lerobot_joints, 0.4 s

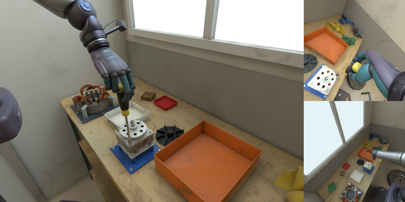R joints 22 14 -1 115 -49 43 98, 418 -250 1124, 2 1 -100, 7 -100 0, 25, tips 15 26 124, 24 66 125, 5 66 125, -10 43 56, -22 42 51. Torso joints 797. Base. Camera 221 -652 1360, 51 69 -51, 78 -62 -5
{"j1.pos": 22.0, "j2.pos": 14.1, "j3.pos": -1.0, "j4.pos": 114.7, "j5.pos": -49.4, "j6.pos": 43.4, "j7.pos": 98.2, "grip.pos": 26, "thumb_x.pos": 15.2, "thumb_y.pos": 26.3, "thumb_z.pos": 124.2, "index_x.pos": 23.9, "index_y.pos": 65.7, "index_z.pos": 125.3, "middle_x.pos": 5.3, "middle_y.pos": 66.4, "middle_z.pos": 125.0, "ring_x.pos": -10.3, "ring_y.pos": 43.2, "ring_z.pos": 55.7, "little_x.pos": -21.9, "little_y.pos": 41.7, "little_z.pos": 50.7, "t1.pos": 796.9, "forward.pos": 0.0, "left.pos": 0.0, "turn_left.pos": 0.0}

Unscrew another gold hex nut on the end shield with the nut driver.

{"j1.pos": 39.0, "j2.pos": 9.0, "j3.pos": 6.0, "j4.pos": 121.2, "j5.pos": -33.5, "j6.pos": 16.8, "j7.pos": 45.7, "grip.pos": 10, "thumb_x.pos": 18.7, "thumb_y.pos": 53.6, "thumb_z.pos": 114.6, "index_x.pos": 21.7, "index_y.pos": 50.5, "index_z.pos": 120.3, "middle_x.pos": 5.2, "middle_y.pos": 53.7, "middle_z.pos": 120.1, "ring_x.pos": -10.6, "ring_y.pos": 42.6, "ring_z.pos": 56.2, "little_x.pos": -22.1, "little_y.pos": 41.6, "little_z.pos": 50.6, "t1.pos": 796.9, "forward.pos": 0.0, "left.pos": 0.0, "turn_left.pos": 0.0}
